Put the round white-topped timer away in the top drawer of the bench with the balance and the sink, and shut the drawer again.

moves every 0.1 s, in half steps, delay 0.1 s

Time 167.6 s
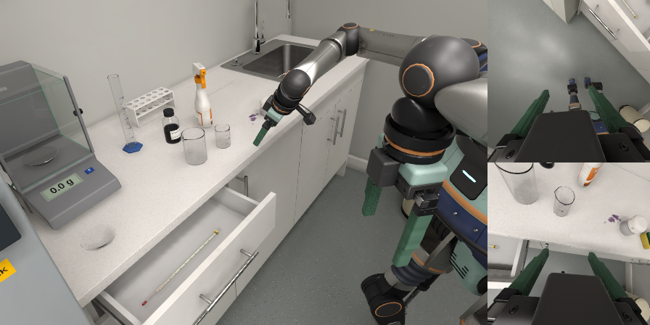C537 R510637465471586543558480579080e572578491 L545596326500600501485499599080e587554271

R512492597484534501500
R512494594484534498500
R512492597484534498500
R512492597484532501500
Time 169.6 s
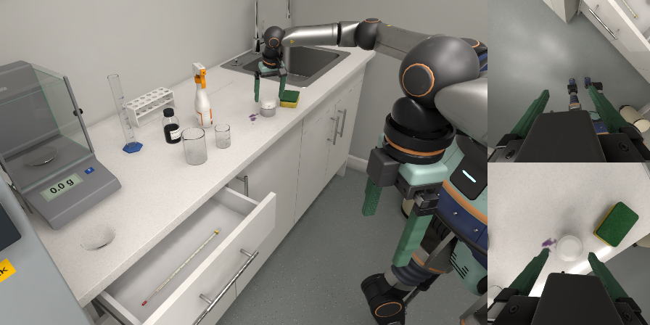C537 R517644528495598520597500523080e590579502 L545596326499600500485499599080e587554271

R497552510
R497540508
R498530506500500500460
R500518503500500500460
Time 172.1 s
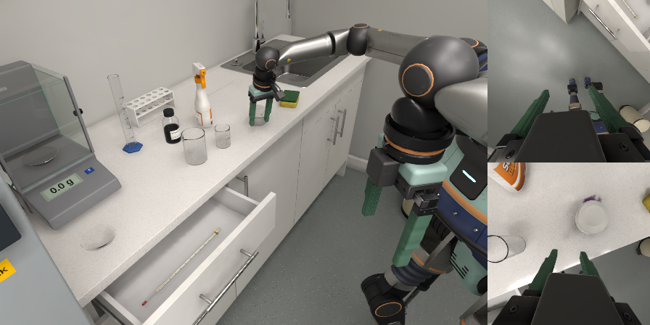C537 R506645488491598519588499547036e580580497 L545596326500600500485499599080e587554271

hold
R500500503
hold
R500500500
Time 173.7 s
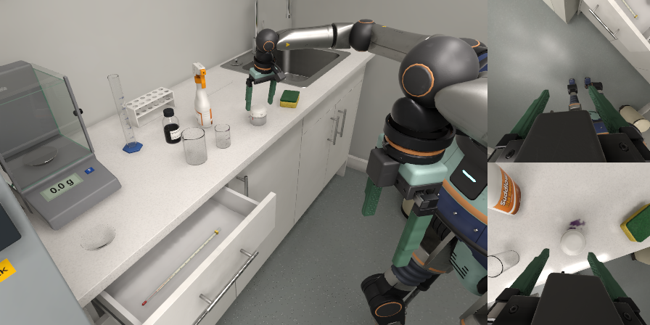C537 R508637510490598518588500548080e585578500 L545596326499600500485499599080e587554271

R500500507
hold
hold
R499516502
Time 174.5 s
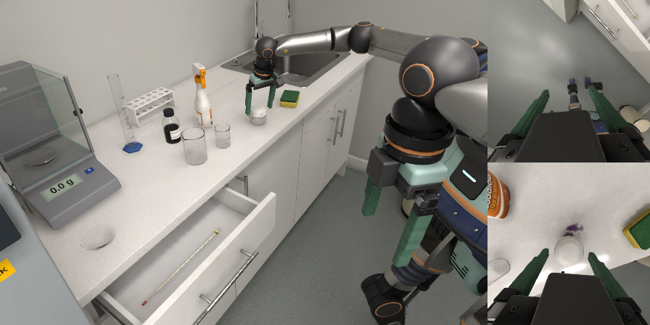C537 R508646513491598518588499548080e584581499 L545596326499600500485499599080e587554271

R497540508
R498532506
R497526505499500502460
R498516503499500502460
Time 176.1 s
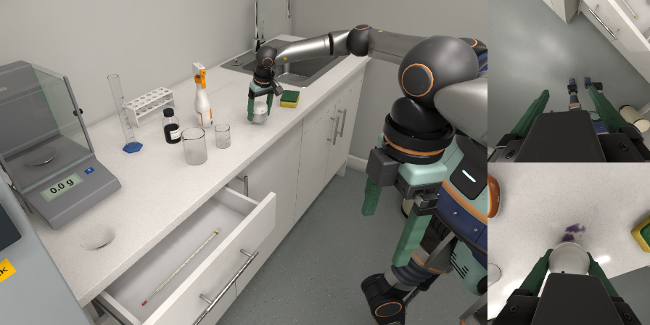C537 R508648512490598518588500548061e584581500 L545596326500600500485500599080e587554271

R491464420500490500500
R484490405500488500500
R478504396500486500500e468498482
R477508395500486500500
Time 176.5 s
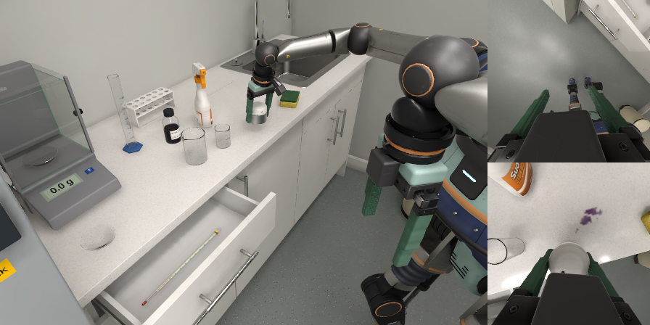C537 R504644492488598518583500556061e581580498 L545596326500600500485500599080e587554271

R477508395498488499500
R480508397498488499500
R478508396500486500500
R478506396500486500500
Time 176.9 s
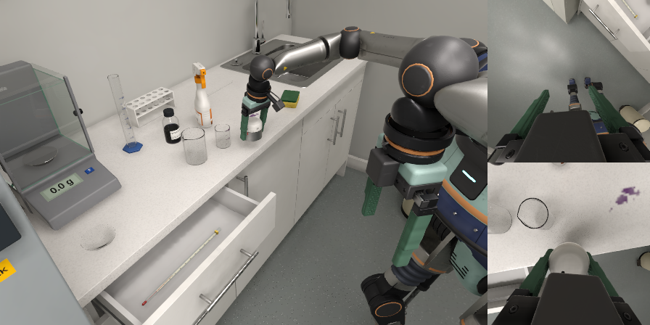C537 R499646470487598516577500564061e571582490 L545596326500600500485500599080e587554271

R478506396499488502500
R477506398499488502500
R477508398498486499500
R478508396498486499500
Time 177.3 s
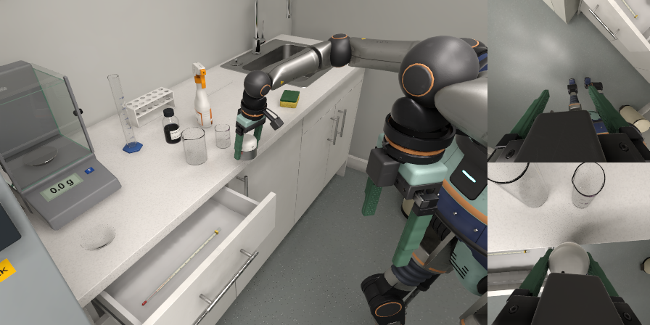C537 R494647447485598515570500571061e561584479 L545596326499600500485500599080e587554271

R478506396500486500500
R479506399499488502500
R480506404499488502500
R481506413500488500500
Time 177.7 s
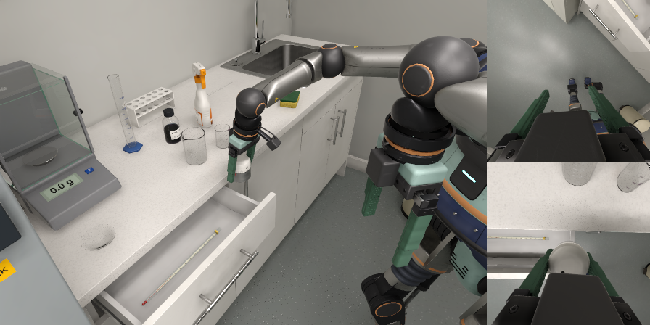C537 R489649425484598513563500578061e552585464 L545596326499600500485500599080e587554271

R486504434500492500500
R490502456499494502500
R494500481
hold
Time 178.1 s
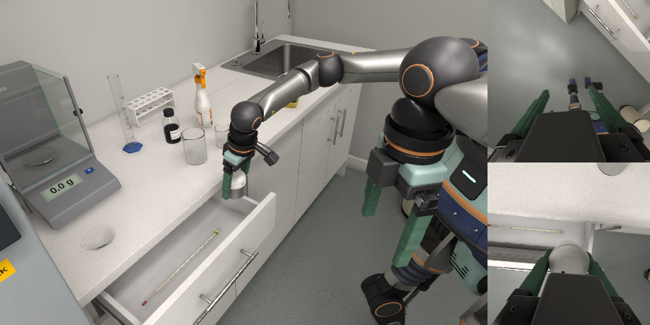C537 R487650414483598512559500581061e549586455 L545596326499600500485500599080e587554271

hold
R500516503
R498536506
R495562507
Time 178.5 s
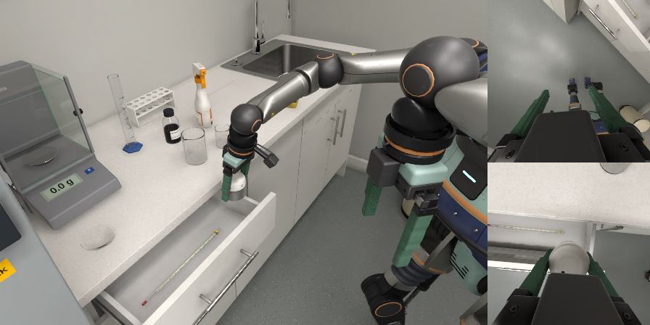C537 R487654415483598512559501580061e549588455 L545596326499600500485499599080e587554271

R495580507
R498592503
R499596502
R501586498
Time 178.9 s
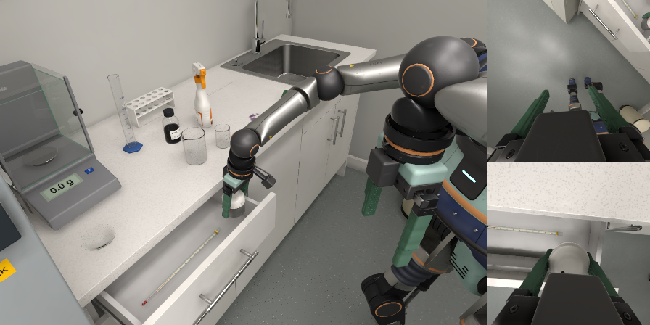C537 R486673416484598512559500580061e550597451 L545596326499600500485499599080e587554271

R502568501
R502548501
R501536498
R500526500
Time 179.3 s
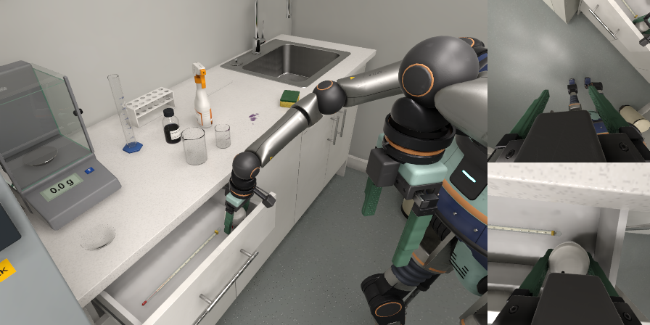C537 R486686416483598512559500580061e551603446 L545596326499600500485499599080e587554271

R500520500500500500519
R500512500
hold
R500502500
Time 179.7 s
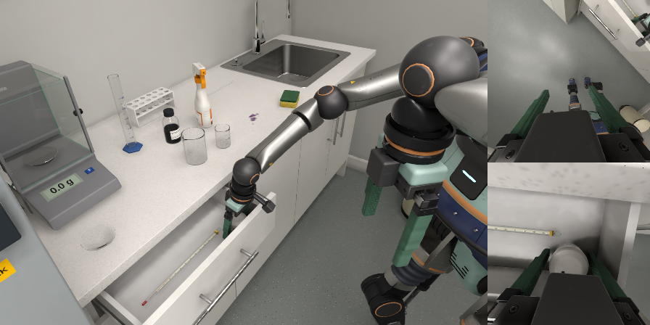C537 R486689416483598512559500580080e552604445 L545596326499600500485499599080e587554271

hold
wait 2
R500480500
R500458500
R500432500
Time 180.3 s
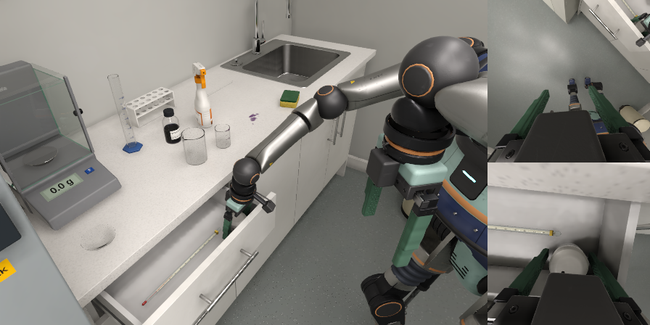C537 R486686416483598512559500581080e551602447 L545596326500600500485499599080e587554271

R500412500
R499400502
R501398498502500501500
R510412483507498510500
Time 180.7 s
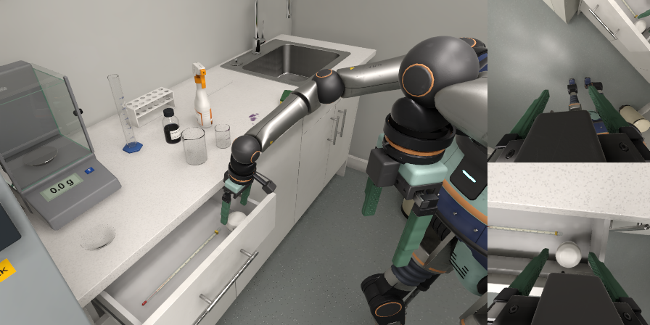C537 R486666416483598512559501580080e550592454 L545596326500600500485499599080e587554271

R520432465512496518500
R529464456515494523500
R533490447517494527500
R533504443518494530500
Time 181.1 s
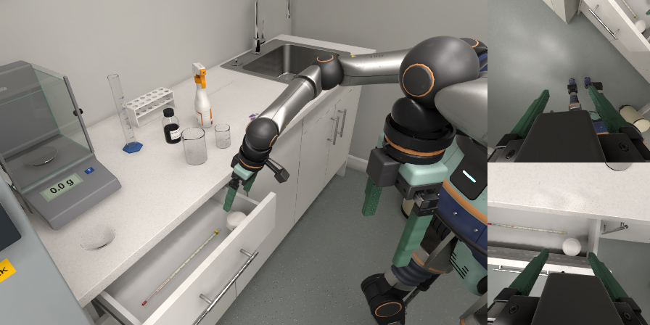C537 R491654408468593520556502583080e549588453 L545596326500600500485499599080e587554271

R534504446520494531500
R533506447518492530500
R532508449518492530500
R529520456519494528500
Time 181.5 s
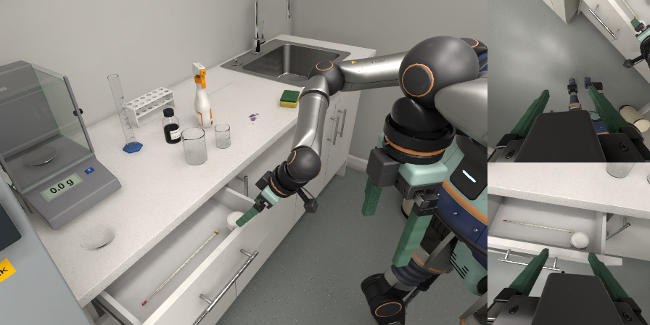C537 R498655396446579530551502586080e547590442 L545596326500600500485499599080e587554271

R523536465518494530500e503528431
R512560477518494530500e507528429
R503576490518494530500e514540432
R493574503514494525500
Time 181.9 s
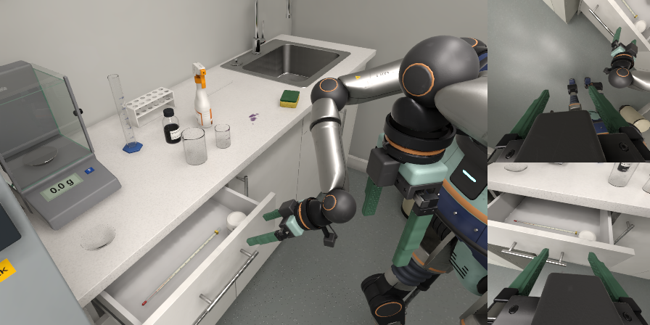C537 R501665389429559537547501588080e549598427 L545596326500600500485500599080e587555271

R485560511512494518500
R471538521507496510500
R460518528
R448504539500500500500
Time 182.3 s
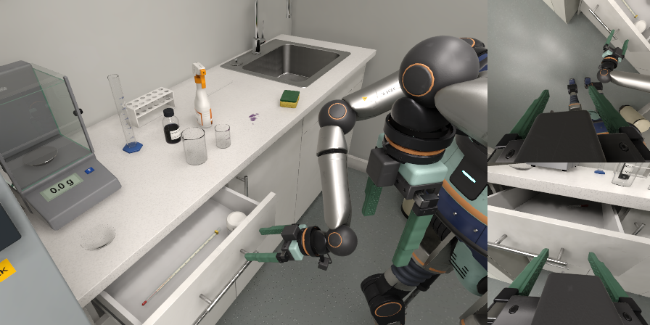C537 R496676392421547539544500590080e552604424 L545596326499600500485499599080e587555271

R439502545
R425502554
R422502558
R422502558
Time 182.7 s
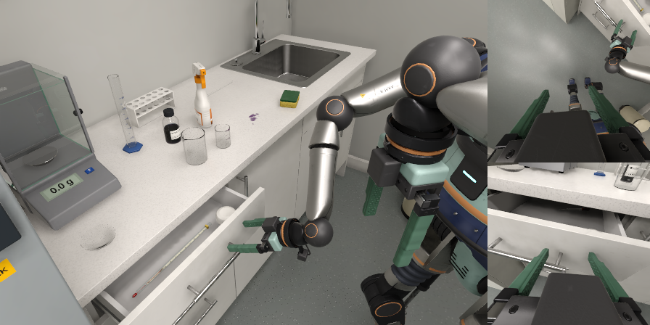C537 R484676402421547540545499589080e550602429 L545596326499600500485499599080e587555271

R423502556
R431502552
R441502544
R454502534
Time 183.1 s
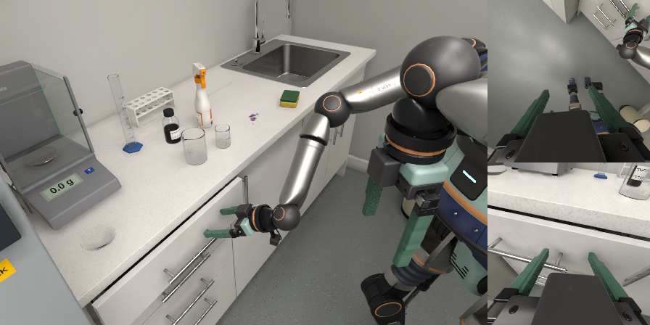C537 R468676413421547539544500590080e550603432 L545596326499600500485499599080e587555271

R464502526
R472502519
R476502517
R487500508
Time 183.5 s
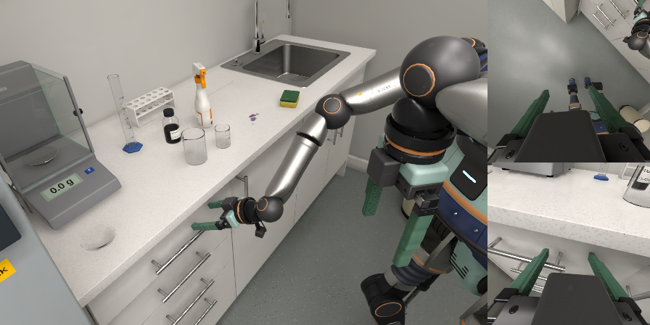C537 R460676419421547540545500590080e551605431 L545596326499600500485499599080e587555271

R497500500
hold
hold
hold
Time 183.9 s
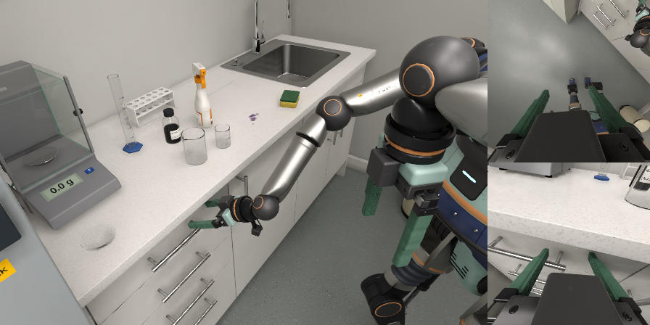C537 R459676420421547539544500590080e551605431 L545596326499600500485499599080e587555271

hold
hold
hold
hold
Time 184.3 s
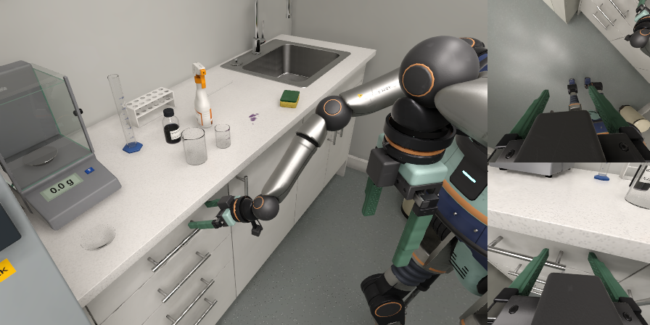C537 R459676420421547539544500590080e551605431 L545596326499600500485499599080e587555271

hold
R511490491
R527482480
R545472468
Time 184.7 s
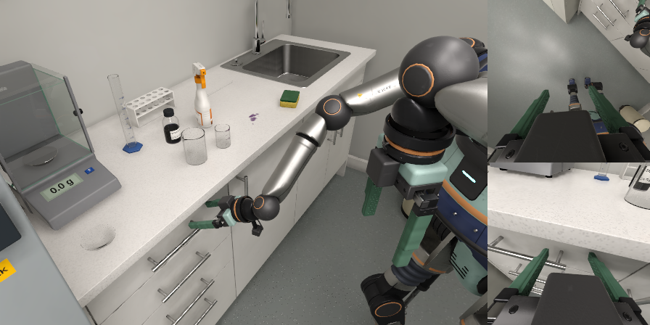C537 R461675418421547539544500590080e550602432 L545596326500600500485499599080e587555271

R558462460
R560460457
R556462459
R543472467
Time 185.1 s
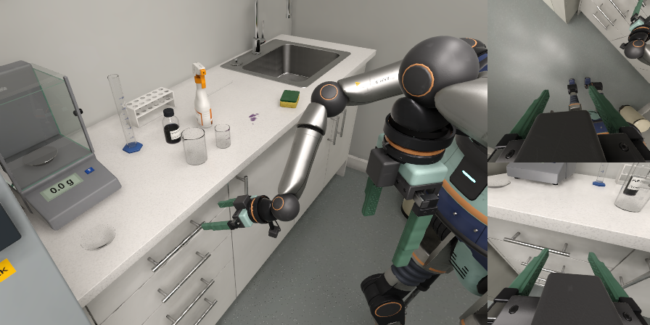C537 R474667409421547539544500590080e548595435 L545596326500600500485499599080e587555271

R531482478
R515492489
R502496497
hold
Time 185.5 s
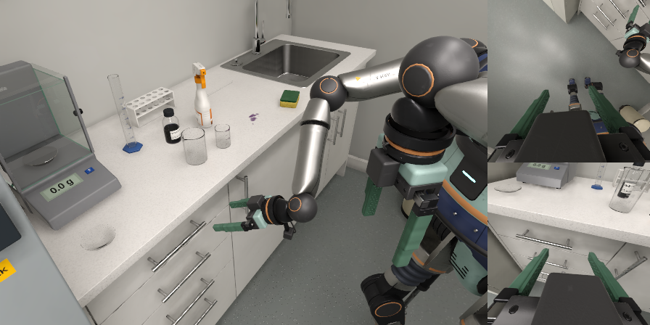C537 R479664405421547539544500590080e547593435 L545596326500600500485499599080e587555271

hold
hold
hold
hold
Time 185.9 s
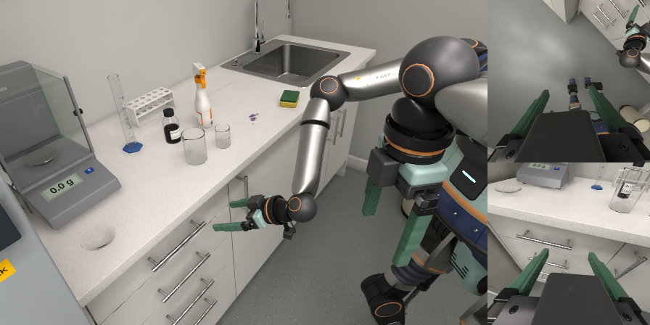C537 R479664405421547539544500590080e547593435 L545596326500600500485499599080e587555271

hold
hold
hold
hold
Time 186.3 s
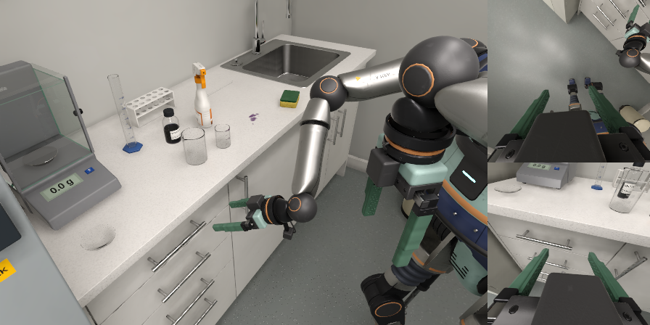C537 R479664405421547539544500590080e547593435 L545596326499600500485499599080e587555271

done
